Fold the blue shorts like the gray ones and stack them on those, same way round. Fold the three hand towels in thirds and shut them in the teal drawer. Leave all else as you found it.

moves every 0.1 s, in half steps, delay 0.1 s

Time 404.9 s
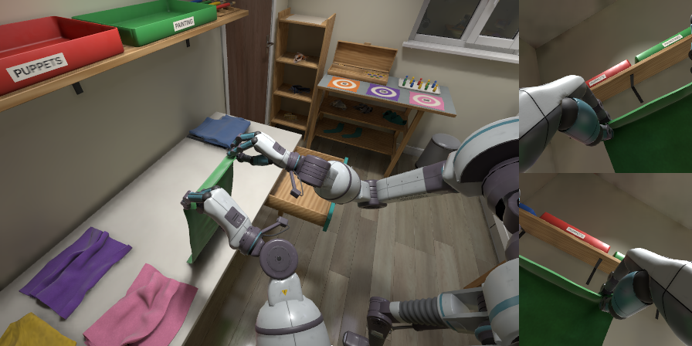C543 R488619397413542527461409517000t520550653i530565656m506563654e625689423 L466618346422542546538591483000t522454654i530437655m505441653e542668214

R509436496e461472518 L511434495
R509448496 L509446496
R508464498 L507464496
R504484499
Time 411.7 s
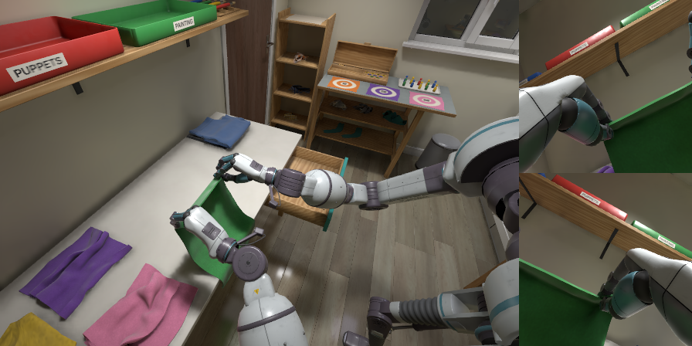C543 R473654404421557523448418523000t520551653i530565656m506563654e629692419 L450653353429556543552582477000t522454654i530437655m505441653e545675220

R455542520496500493500 L457544519498500492500e484500527
R457544519498500492500 L457544519496500493500e485500529
R457544519498500492500 L457544519496500493500e485498529
R455542520496500493500 L455542520496500493500e483496529
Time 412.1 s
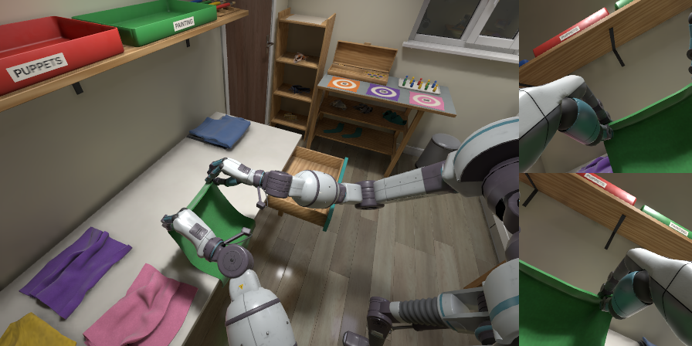C543 R463665408424562522443421525000t520551653i530565656m506563654e623690419 L440664357433562541556579475000t522454654i530437655m505441653e541675228

R455546520496500493500 L458546521496500493500e483496531
R455544518496500493500 L457544519498500492500
R457542519496500493500 L457540519498500492500
R457544519496500493500 L457546519496500491500
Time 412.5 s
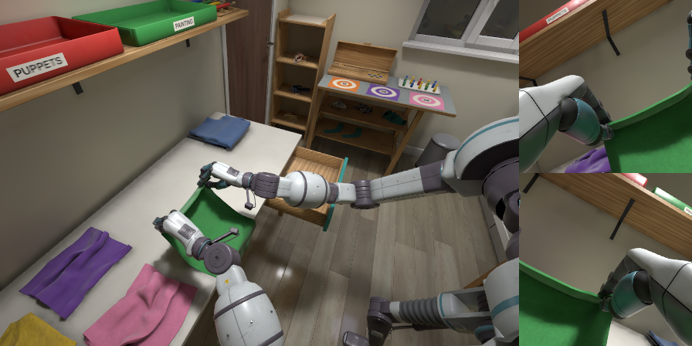C543 R455673412427565521440425527000t520551653i530565656m506563654e618689418 L432672361436565540560576473000t522453654i530437655m505441653e539674233

R459542519498500492500 L459542519496500493500
R466534513499500494500 L467534515497500495500
R478524510499500496500 L478524510499500496500
R489510505 L488510503500500498500
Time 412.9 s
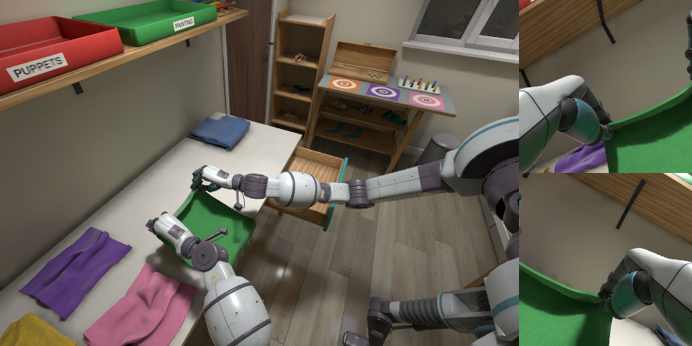C543 R446683416431570519436429528000t520551653i530565656m506563654e612686416 L423682365439570538564571471000t522453654i530437655m505441653e535674241

R499502502500500498500 L498502500
R502500500
hold
L500502500
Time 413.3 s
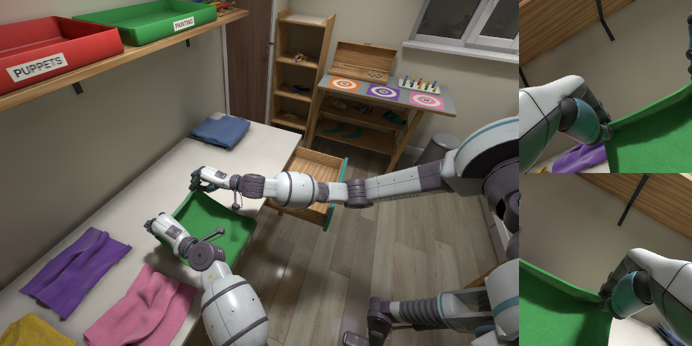C543 R445683416431570519435429528000t520551653i530565656m506563654e611686416 L423682365440570538564571471000t522453654i530437655m505441653e535673241

hold
hold
hold
hold
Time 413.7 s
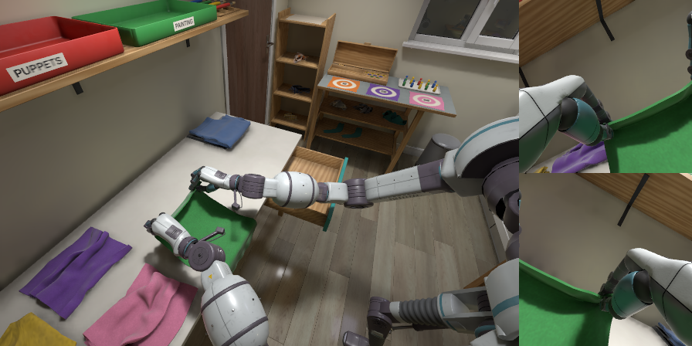C543 R445683416432570519435429528000t520551653i530565656m506563654e611686416 L423683365440570538564571471000t522453654i530437655m505441653e535673241

hold
hold
hold
hold
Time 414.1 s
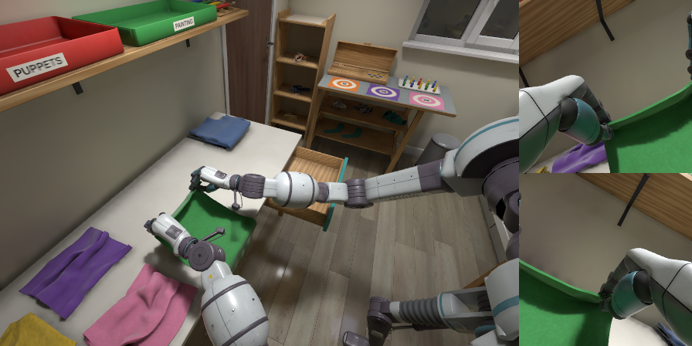C543 R445683416432570519435429528000t520551653i530565656m506563654e611686416 L423683365440570538564571471000t522453654i530437655m505441653e535673241

hold
R505508497 L505506497
R513516495 L513514495
R520524491 L520524491e515512486
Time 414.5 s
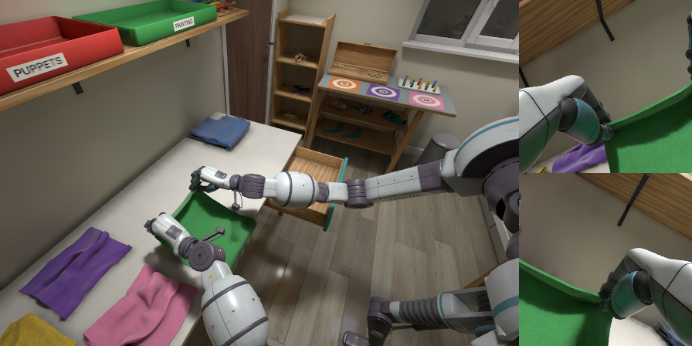C543 R446684416431570519435429528000t520551653i530565656m506563654e611686416 L423683365440570538564571471000t522453654i530437655m505441653e535674241

R526526489 L526526489e518516483
R530532486e532520494 L530530486e525518483
R530534486e531520492 L530534486e527522485
R528530489e531518490 L528528487e527518485
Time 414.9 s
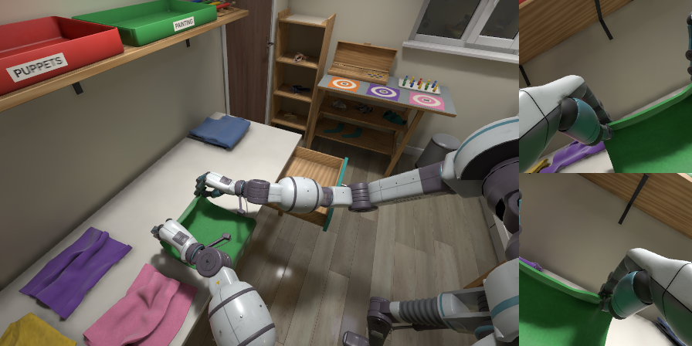C543 R451690414432570519435429528000t520551653i530565656m506563654e617690414 L428689363440570538564571471000t522453654i530437655m505441653e540677238

R530534488e532520488 L530534486
R530530488e531520486 L530532486
R530530486e531520486 L530532486
R530532486e531518486 L530530486
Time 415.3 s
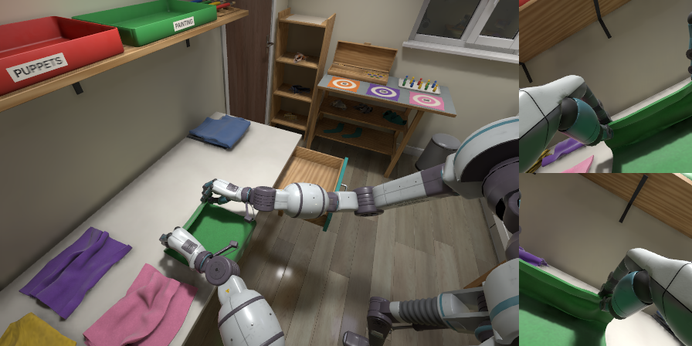C543 R457696411431570519435429528000t520551653i530565656m506563654e623694412 L434695360440570538564571471000t522453654i530437655m505441653e545681234

R528532489e531518486 L530530486
R528532489e531518484 L530532488
R528532489e529516484 L528532489
R522526490e524512488 L522524490
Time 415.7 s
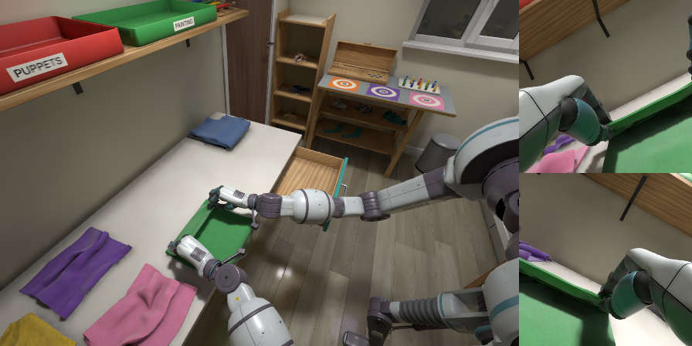C543 R464703408431570519435429528000t520551653i530565656m506563654e632699408 L441702357440570538564571471000t522453654i530437655m505441653e553686231

R515518492e516508490 L515518492
R507510496e509504494 L507512496
Re501502498
hold
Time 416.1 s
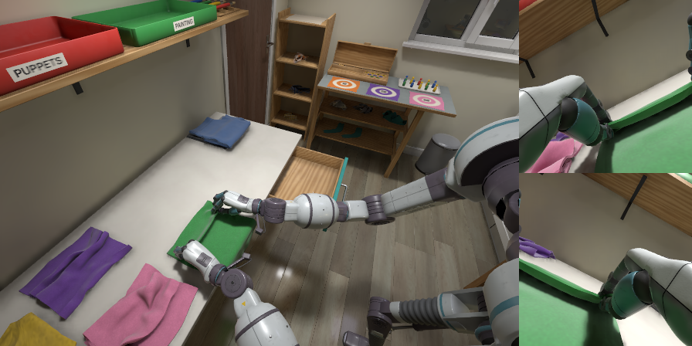C543 R467706407431570519435429528000t520551653i530565656m506563654e634700407 L444705356440570538564571471000t522453654i530437655m505441653e555687230

hold
hold
R494488501 L493486504
R487474505 L485474508
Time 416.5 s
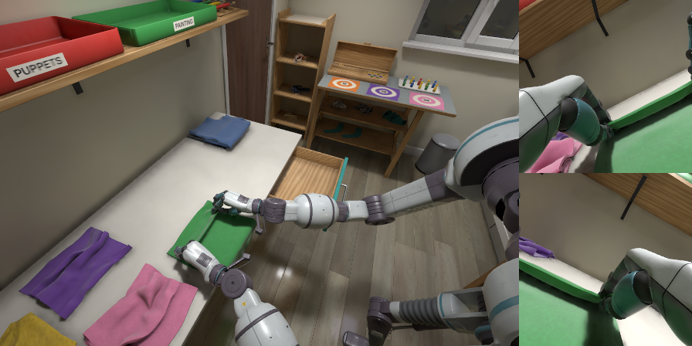C543 R467706407431570519435429528000t520551653i530565656m506563654e634700406 L444705356440570538564571471000t522453654i530437655m505441653e555688230

R476458510 L476460510
R469454514e464476528 L470456512
R465450515e460472529 L465450515
R463452518e459472525 L463452518
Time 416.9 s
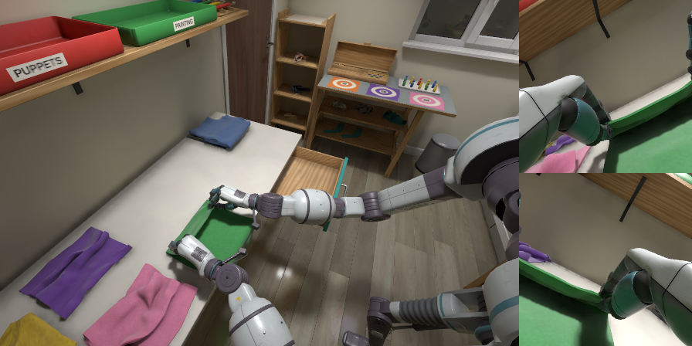C543 R461698409431570519435429528000t520551653i530565656m506563654e626695411 L438697358440570538564571471000t522453654i530437655m505441653e548683232

R459454519e455472520 L459454519
R455456520e453470518 L455456520
R452460521e453470516 L452462521
R450470521e452470512 L452468523
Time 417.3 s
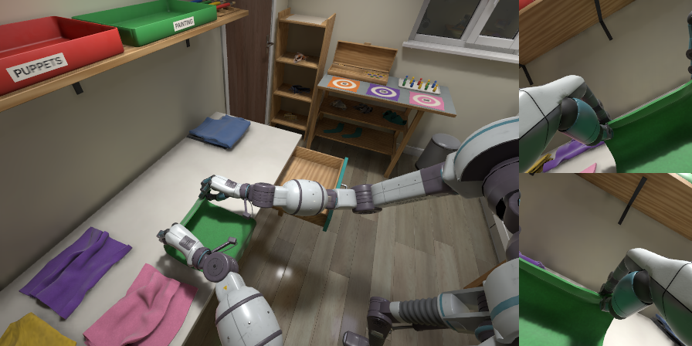C543 R454689413431570519435429528000t520551653i530565656m506563654e619691414 L431689361440570538564571471000t522453654i530437655m505441653e541678236

R448478522e452472506 L448478524
R448482524e453472502 L446482524
R444488525e452472498 L444490525
R444492525e451472496 L446492524
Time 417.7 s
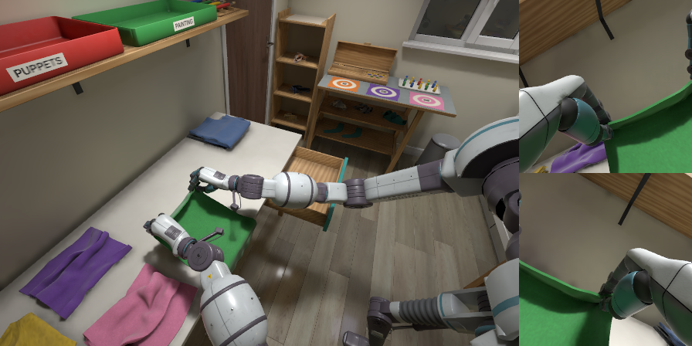C543 R441684418432570519435429528000t520551653i530565656m506563654e606683416 L419683367440570538564571471000t522453654i530437655m505441653e533672245

R454494520e460476496 L455496520
R469498514e472482497 L469496514
R485498506 L483498506
hold
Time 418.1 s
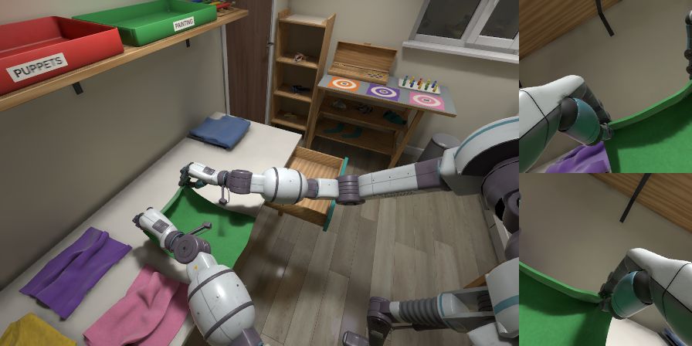C543 R432684422432571519435429528000t520551653i530565656m506563654e600679415 L410683371440570538564571471000t522453654i530437655m505441653e529669251

hold
R500498500
hold
hold
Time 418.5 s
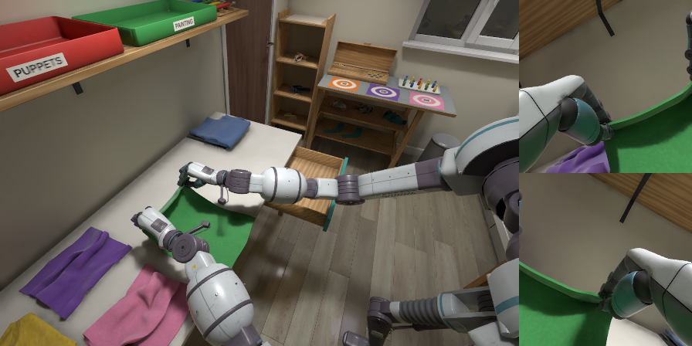C543 R433683422432570519435429528000t520551653i530565656m506563654e600679415 L410682371440570538564571471000t522453654i530437655m505441653e529669251

hold
hold
R515500494 L513500495
R530502488 L528502489
R545506482 L545504480
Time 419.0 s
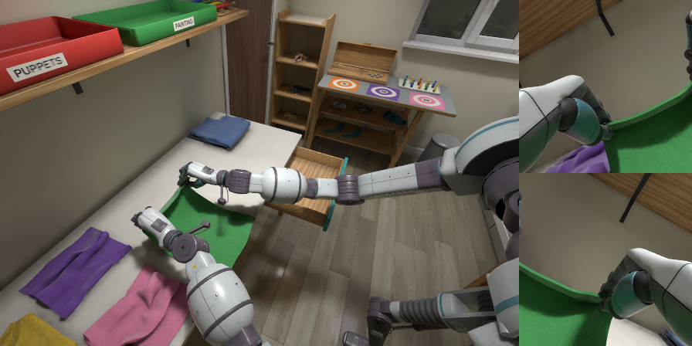C543 R434683421432570519435429528000t520551653i530565656m506563654e603681415 L412683370440570538564571471000t522453654i530437655m505441653e531671249

R552504476 L554502476e524516455
R556512475 L555512474e525516454
R552520476 L552520476e529520460
R548532479 L550532477e535526466
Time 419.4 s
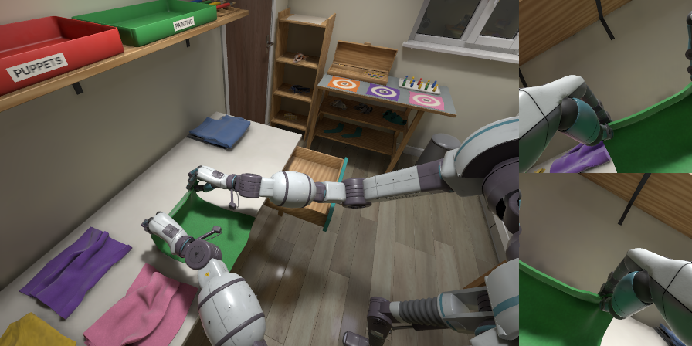C543 R444684417431570519435429528000t520551653i530565656m506563654e610686415 L421684366440570538564571471000t522453654i530437655m505441653e535673242

R546540480 L548538479e538528472
R546542480 L546542480e539528476
R546542480 L545542480e539528476
R545544480 L545546480e540528477
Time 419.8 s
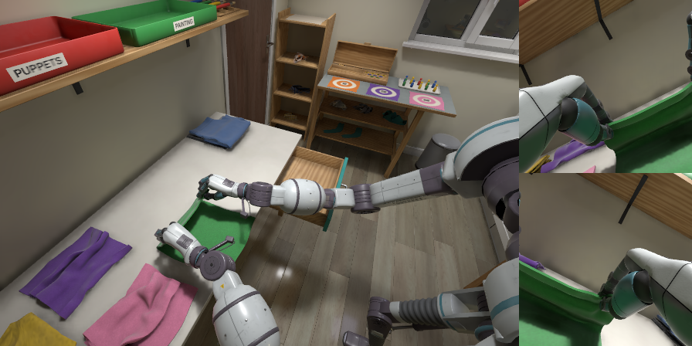C543 R454692412431570519435429528000t520551653i530565656m506563654e620692413 L431691361440570538564571471000t522453654i530437655m505441653e542679236

R543544483 L543544481
R541544481 L541544481
R539544484e543522481 L539542482
R531536486e535516485 L533536485
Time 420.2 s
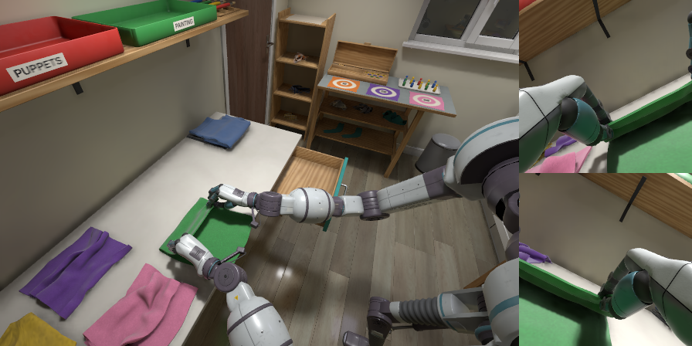C543 R464702408431570519435429528000t520551653i530565656m506563654e632699408 L441701357440570538564571471000t522453654i530437655m505441653e553686230

R522524490e524510490 L522526490
R511512495e513506493 L511514495
R504508499e505502497 L504506499
R500502500
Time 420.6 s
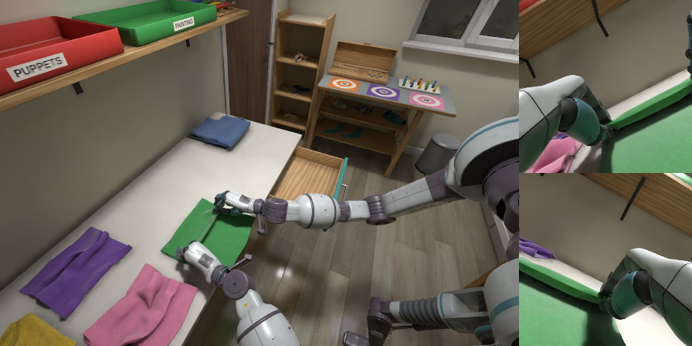C543 R468706406431570519435429528000t520551653i530565656m506563654e635700406 L446706355440570538564571471000t522453654i530437655m505441653e557688229

hold
Lt505459481
Rt505529488i498478490m501491495 Lt504466485i499522490m501506496
R500498500t503512496i499493497m500499498 L500498500t501483494i500504498m501497499
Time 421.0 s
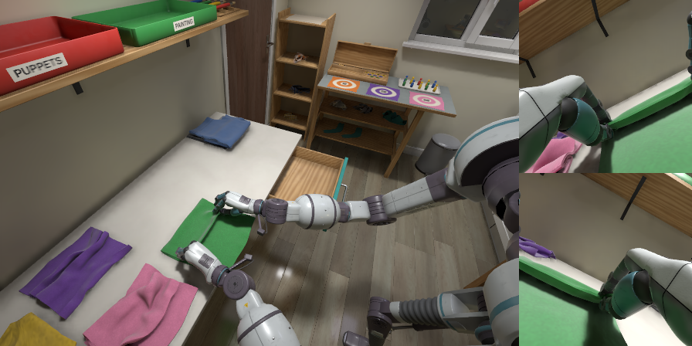C543 R468706406431570519435429528000t520551653i530565656m506563654e635700406 L446706355440570538564571471000t522453654i530437655m505441653e557688229

Rt502497500i499504499m500506500 Lt500499498i500495499m501490501
Rt501494500i498507499m499507499 Lt500502499i500492499m501489501
Rt501493501i498504498m500506500 Lt500503499m500490501
Rt501494501i499503499 Lt500504500i500496499
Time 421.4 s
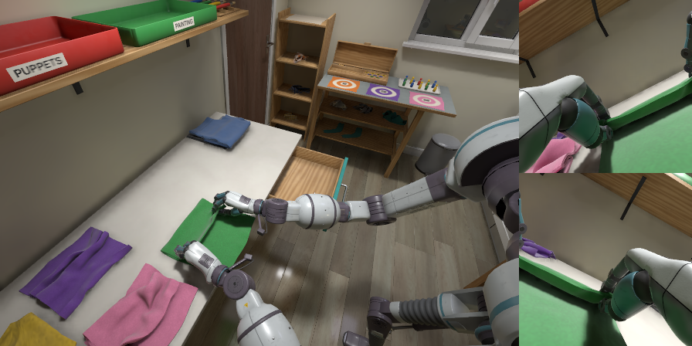C543 R468706406432570519435429528004t521546653i530571655m506571654e635700406 L446705355440570538564571471005t521454653i530429654m506429654e557688229

Rt500498501i500501500m500501501 Lt500502500i500499500m500499500
Rt500499500i500501500m500501500 Lt500503500i500498500m500499500
R500498500t500498500i500502501m500502500 L500498500m500499500
R500496500t500500499i500500501m500500499 L500496500
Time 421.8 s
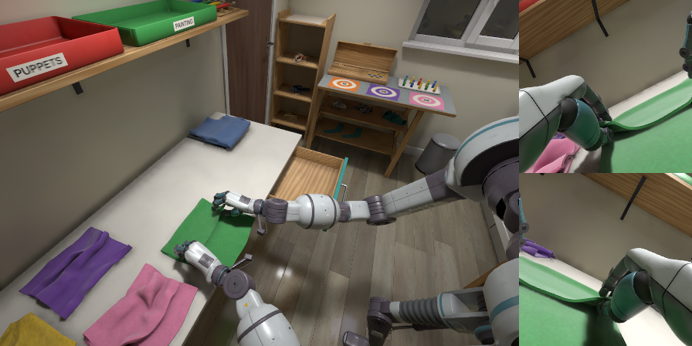C543 R468706406432570519435429528009t521543653i530573654m506573655e635700406 L446705355440570538564571471010t521457653i530426654m506427654e557688229

R500494500t500497500i500503500m500503500 L500496500t500504500i500496500m500496500
R500496500t500499500i500500499m500501500 L500496500t500502500i500498500m500498500
R502494500t500496500i500504499m500504500 L500494500t500505500i500495500m500495500
R502494500t500499500i500501500m500501500 L501492498t500502500i500498500m500498500
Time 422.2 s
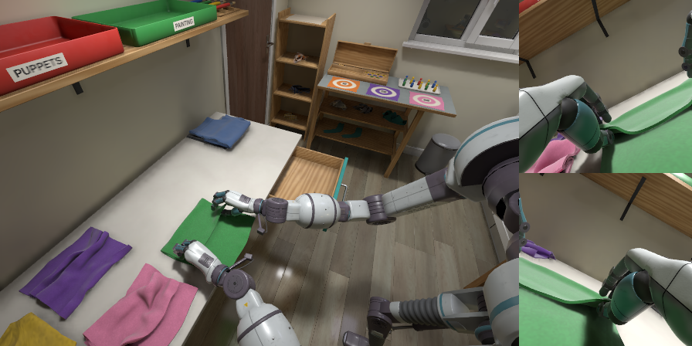C543 R468705406432570519435429528013t521541653i530575654m506575654e635700407 L446704355440570538564571471017t521460653i530423654m506423654e556687229

R507492496t500496500i500504500m500504500 L507492496t500505500i500495500m500495500
R513492493500500502500t500499500i500501500m500501500 L513492495500500502500t500502500i500499500m500498500
R522490490501500504500t500496500i500504500m500505500 L522490490t500505500i500496500m500496500
R530488488t500499500i500501500m500501500e527508499 L530488486502500501500t501502500i500498500m500499500
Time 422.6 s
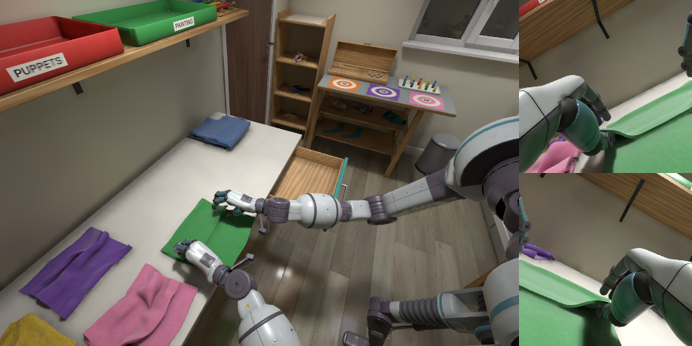C543 R470704405431570519436429528018t521538653i530577654m506578654e636700407 L447703354439570538564571471024t521464653i530420654m506420654e557687228

R535484485501500506500t500496500i500504500m500504500e534510495 L535486483503500505500t501505500i500495500m500495500e527508477
R541482483504500509500t500499500i500501500m500501500e543516481 L541482483505500511500t500502500i500498500m500498500e540516477
R546478480505500513500t500496500i500504500m500504500e550522469 L546478480505500513500t500504500i500496500m500495500
R550476477506500515500t500499500i500501500m500501500e553522466 L550476477505498513500t500502500i500498500m500498500
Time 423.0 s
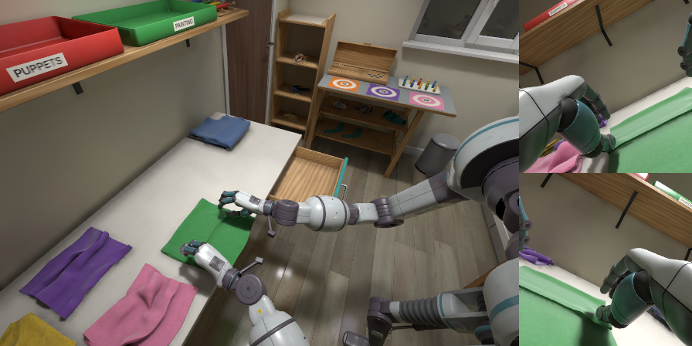C543 R478700402428566520439425527024t521536653i530580654m506581654e643703405 L455699351436565540560575473032t521468653i530416654m506416654e562689223

R554480476506500515500t501496500i500504500m500504500e556522461 L551480475505498513500t500505500i500495500m500495500
R554486478506502515500t501499500i500501500m500501500e560522452 L554488476506500515500t500502500i500498500m500499500
R556496477508502515500t500495500i500504500m500504500e566524434 L558496475506500517500t500505500i500496500m500496500
R560502474509502518500t500499500i500501500m500501500e569526408 L560502474509500518500t500502500i500499500m500499500
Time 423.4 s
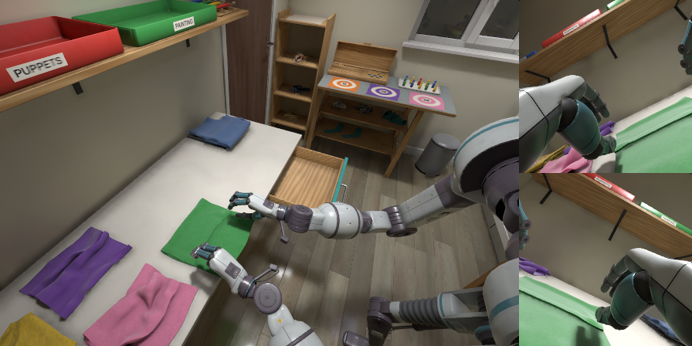C543 R490696397421556523448417523031t521532653i530584654m506584654e659708395 L467695345429556543551583477040t521472653i530412654m506412654e579695218

R561506474509500520500t500496500i500504500m500504500e572522411 L561508472509500518500t500505500i500496500m500495500
R563512473509500520500t500499500i500501500m500501500e571510445 L563512472509500520500t500502500i500499500m500499500
R556512477509502520500t500496500i500504500m500504500e561500472 L558514475509498520500t500505500i500495500m500496500
R548516479507502519500t500493500i500506500m500506500e548496500 L549518481509498518500t500505500i500495500m500495500
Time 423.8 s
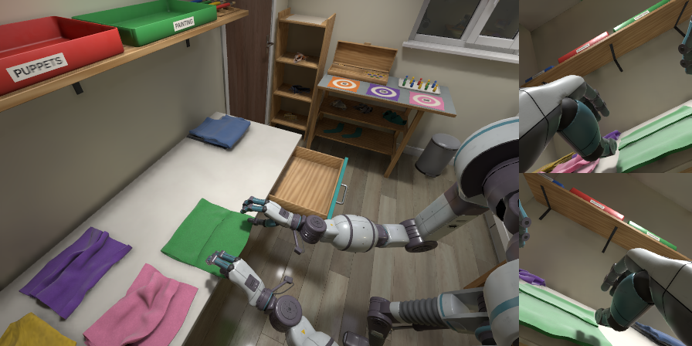C543 R503697391414543527460410517037t521529653i530587654m506587654e673711383 L480696339422543546540590482047t521476653i530408654m506408654e602702219

R537518482506500517500t500490500i500509500m500509500e533490531 L537518484508500516500
R527524485506500515500e523488548 L530526486506500515500
R520528489505500513500e510486549 L522530490505500513500
R518540491505500513500e506488546 L521538493505500511500
